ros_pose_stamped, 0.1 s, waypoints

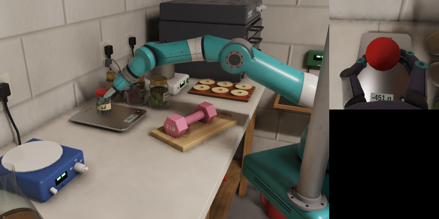R 497 537 974, 46 55 -70, 77 -63 0, 59, tips 0 -38 122, 10 35 123, -10 35 123. Camera -514 704 1372, 86 -32 -40, -36 -93 -1
pose: {position: {x: 0.4973, y: 0.5373, z: 0.9744}, orientation: {x: -0.832, y: -0.394, z: -0.352, w: 0.166}}
gripper: {position: 0.0589}
thumb: {thumb_x: 0.0000, thumb_y: -0.0385, thumb_z: 0.1220}
index: {index_x: 0.0097, index_y: 0.0347, index_z: 0.1232}
middle: {middle_x: -0.0097, middle_y: 0.0350, middle_z: 0.1231}

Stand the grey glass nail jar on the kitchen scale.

pose: {position: {x: 0.4957, y: 0.5365, z: 0.9774}, orientation: {x: -0.832, y: -0.394, z: -0.353, w: 0.166}}
gripper: {position: 0.0656}
thumb: {thumb_x: 0.0000, thumb_y: -0.0409, thumb_z: 0.1220}
index: {index_x: 0.0097, index_y: 0.0398, index_z: 0.1232}
middle: {middle_x: -0.0097, middle_y: 0.0401, middle_z: 0.1231}
